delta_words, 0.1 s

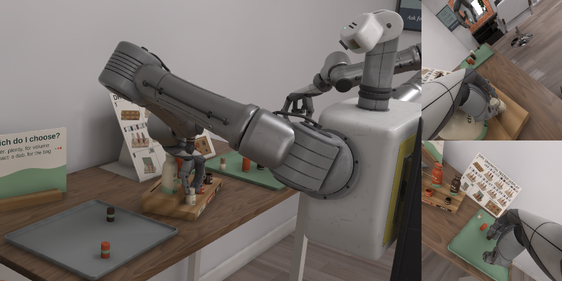R 313 446 1766, 0 100 0, -83 0 56, 37, tips 14 24 134, 26 77 136, 7 78 136, -11 44 71. L -13 586 1489, 0 100 2, -61 2 -79, 12, tips 16 -36 134, 26 -66 135, 6 -63 135, -11 -46 60. Base. Camera 1497, 2 28 96, 100 -7 0

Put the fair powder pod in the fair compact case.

R right 0 open 1t500500500i500501500m501500500r500500500 L right 0 open 1t500501500i500499500m500499500r500501501 B500500500
